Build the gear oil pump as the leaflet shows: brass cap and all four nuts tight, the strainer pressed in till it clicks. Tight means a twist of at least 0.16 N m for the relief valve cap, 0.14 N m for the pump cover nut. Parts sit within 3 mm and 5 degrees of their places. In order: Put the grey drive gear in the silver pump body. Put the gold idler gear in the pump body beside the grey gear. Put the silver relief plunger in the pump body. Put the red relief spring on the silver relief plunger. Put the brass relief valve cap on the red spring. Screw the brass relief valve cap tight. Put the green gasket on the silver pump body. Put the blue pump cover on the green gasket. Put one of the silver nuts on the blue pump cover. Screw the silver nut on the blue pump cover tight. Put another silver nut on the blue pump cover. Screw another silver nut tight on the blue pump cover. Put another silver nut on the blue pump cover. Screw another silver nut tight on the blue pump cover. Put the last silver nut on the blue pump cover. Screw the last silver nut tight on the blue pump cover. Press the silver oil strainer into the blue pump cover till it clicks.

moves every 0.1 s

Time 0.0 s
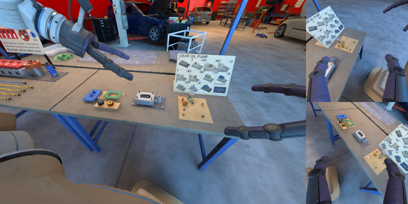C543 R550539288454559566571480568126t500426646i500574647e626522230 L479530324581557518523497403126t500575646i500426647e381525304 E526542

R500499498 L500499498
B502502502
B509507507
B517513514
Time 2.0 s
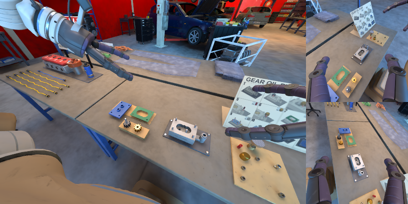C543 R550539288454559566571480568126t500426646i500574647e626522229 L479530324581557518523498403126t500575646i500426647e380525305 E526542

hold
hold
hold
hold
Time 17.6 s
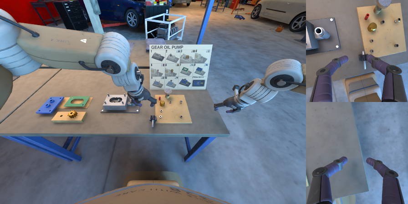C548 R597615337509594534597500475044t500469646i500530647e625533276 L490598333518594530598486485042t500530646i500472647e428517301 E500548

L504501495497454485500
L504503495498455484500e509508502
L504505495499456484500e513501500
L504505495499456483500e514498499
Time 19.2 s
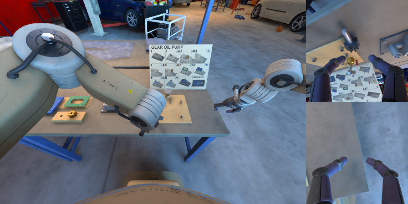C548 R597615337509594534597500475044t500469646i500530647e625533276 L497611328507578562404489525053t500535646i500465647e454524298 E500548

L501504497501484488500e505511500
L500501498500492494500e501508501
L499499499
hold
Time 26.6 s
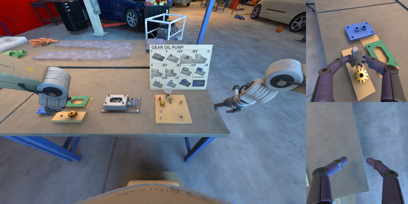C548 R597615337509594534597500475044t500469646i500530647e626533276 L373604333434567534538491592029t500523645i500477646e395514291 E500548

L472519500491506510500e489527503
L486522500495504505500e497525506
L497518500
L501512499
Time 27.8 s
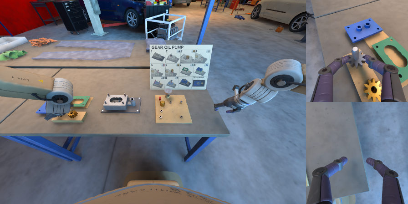C548 R597615337509594534597500475044t500469646i500530647e626533276 L367613333431564533543499591029t500523645i500477646e392524292 E500548

L501498499
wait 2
L500499499499501500500
L499500499498502499500
L499501499
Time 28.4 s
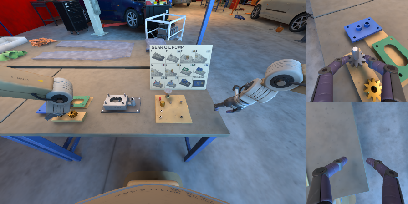C548 R597615337509594534597500475044t500469646i500530647e626533276 L367614333432565533544501590029t500523645i500477646e392524292 E500548

L500502499499500500500
L501502499
L501503499
L500506499
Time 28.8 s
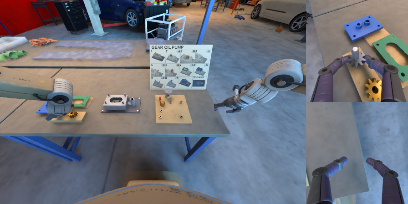C548 R597615337509594534597500475044t500469646i500530647e626533276 L367615333432566532544502590029t500523645i500477646e392526292 E500548

L500507499e499512502
L500505499e498511501
L500502498e497507499
L500500498
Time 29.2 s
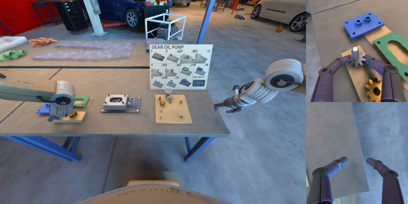C548 R597615337509594534597500475044t500469646i500530647e626533276 L367618333432566532544502590029t500523645i500477646e391529292 E500548

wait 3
Lt500493498i500512496
Lt500501500i500501500
Lt500502500i500498500
Lt500504500i500496500
hold
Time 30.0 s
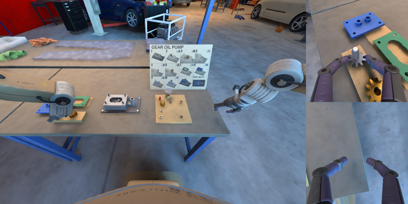C548 R597615337509594534597500475044t500469646i500530647e626533276 L367618333432566532544502590034t500526646i500475646e391529292 E500548

L500499499
Li500498500
Lt500501500
hold
Lt500501500
L500497499t500501500
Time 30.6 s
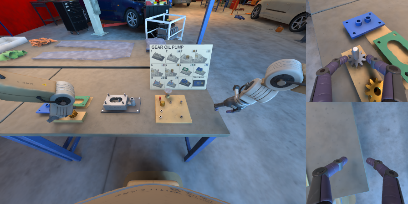C548 R597615337509594534597500475044t500469646i500530647e626533276 L367618333432566532544502590040t500529646i500472646e391529292 E500548

L500495499
L500491499500500499500i500499500
L500486499499500496500
L499484499496500491500
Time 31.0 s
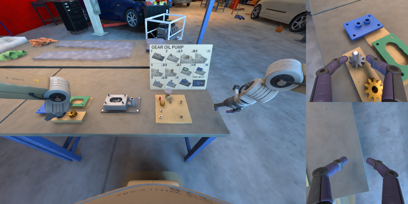C548 R597615337509594534597500475044t500469646i500530647e626533276 L367614333435569531544501590041t500529646i500471646e389526290 E500548

L498486499493500486500e473487476
L497488499491500481500e469492471
L496489499490500478500e474496474
L498491500492500481500e484497482
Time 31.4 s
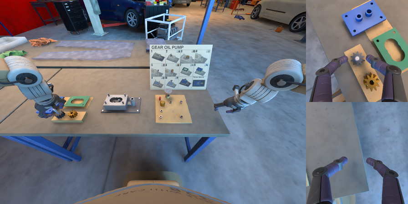C548 R597615337509594534597500475044t500469646i500530647e626533276 L367611333457588520544501590041t500529646i500471646e377522279 E500548

L499494500494500486500e494497492
L500496500497500492500
L500497499499500497500
hold
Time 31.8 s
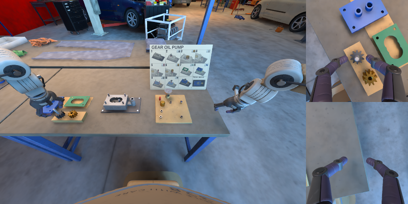C548 R597615337509594534597500475044t500469646i500530647e626533276 L367610333467593517544500590041t500529646i500471646e374521276 E500548

hold
Lt500496500i500504500
hold
Lt500496500i500504500
Lt500496500i500504500
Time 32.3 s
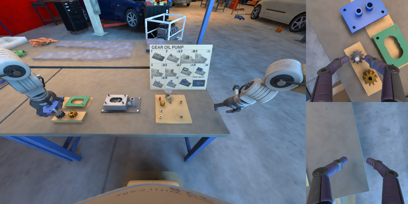C548 R597615337509594534597500475044t500469646i500530647e626533276 L367610333467593517544500590034t500525646i500475646e374521276 E500548

Lt500496500i500504500
Lt500496500i500504500
Lt500496500i500504500
Lt500496500i500504500
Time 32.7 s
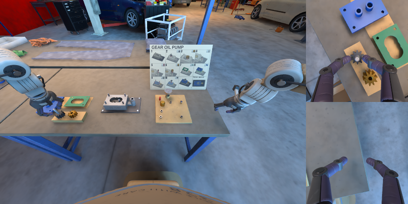C548 R597615337509594534597500475044t500469646i500530647e626533276 L367610333467593517544500590025t500521646i500479646e374521276 E500548

Lt500496500i500504500
Lt500496500i500504500
Lt500496500i500504500
Lt500496500i500504500
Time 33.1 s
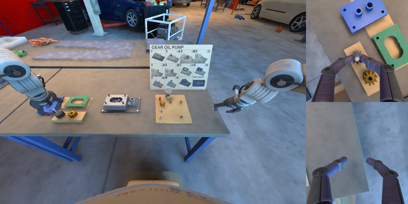C548 R597615337509594534597500475044t500469646i500530647e626533276 L367610333467593517544500590015t500515646i500484646e374521276 E500548

Lt500496500i500499500
Lt500496500
Lt500499499i500503499
Lt500495497i500511496
Lt500489495i500520493
Lt500486493i500521490
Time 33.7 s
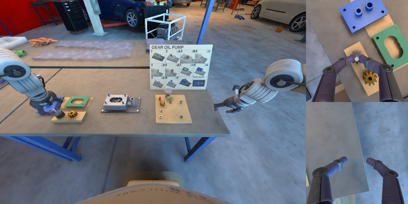C548 R597615337509594534597500475044t500469646i500530647e626533276 L367610333467593517544500590007t500512645i500488645e374521276 E500548

Li500519491
Lt500486494i500519491
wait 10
L500498499
L500496499
L500493499
L501487499500501500500
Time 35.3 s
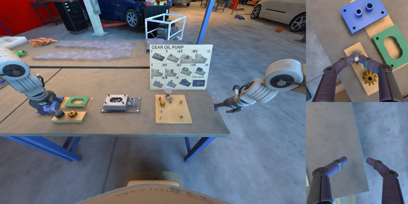C548 R597615337509594534597500475044t500469646i500530647e626533276 L367609333467593517544500590006t500511645i500488645e375521276 E500548

L504482500500502500500
L511475502499506499500
L520471505497511498500
L531472510497518498500
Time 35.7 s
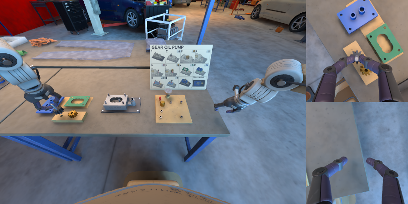C548 R597615337509594534597500475044t500469646i500530647e626533276 L370601334469593518550500586006t500511645i500488645e376516275 E500548

L540476513497524497500
L547484515497528497500
L550492516497530497500
L551497516498531497500
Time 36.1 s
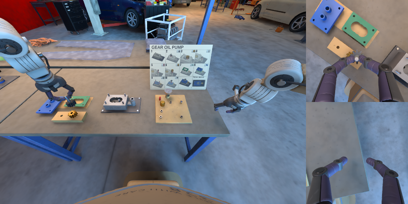C548 R597615337509594534597500475044t500469646i500530647e626533276 L391593342482595523582502557006t500511645i500488645e381512279 E500548

L552498517500532497500
L552498517501532498500e518497514
L552498517502532498500e519498514
L549500516504530498500e518500513
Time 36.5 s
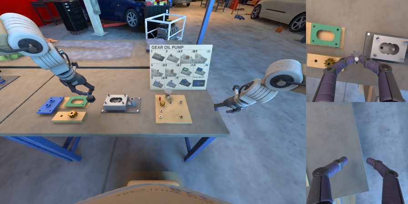C548 R597615337509594534597500475044t500469646i500530647e626533276 L415593350497596529599499512006t500511645i500488645e389511285 E500548

L547503515505529499500
L541509513505526499500
L534514510505521499500
L521513506504513499500
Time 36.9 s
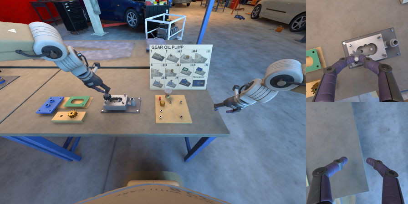C548 R597615337509594534597500475044t500469646i500530647e626533276 L431596355509594533597499477006t500511645i500488645e395513290 E500548

L512510504503508500500
L505505501
hold
L499498499500500499500
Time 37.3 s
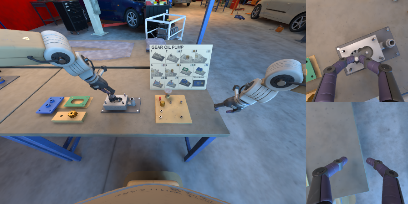C548 R597615337509594534597500475044t500469646i500530647e626533276 L437601357512593535594500466006t500511645i500488645e397515292 E500548

hold
hold
hold
hold
